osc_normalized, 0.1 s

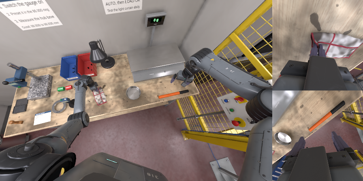R 604 -216 268, 0 0 -100, 0 -100 0, 94. L 436 503 27, -4 -3 -100, -75 -66 5, 7. Base. Camera 214 15 902, 35 10 -93, 27 -96 0

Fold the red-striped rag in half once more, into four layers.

[0.000, 0.000, 0.000, 0.000, 0.000, 0.000, -1.00, 0.000, 0.000, 0.000, 0.000, 0.000, 0.000, 0.22, 0.000, 0.000, 0.000]
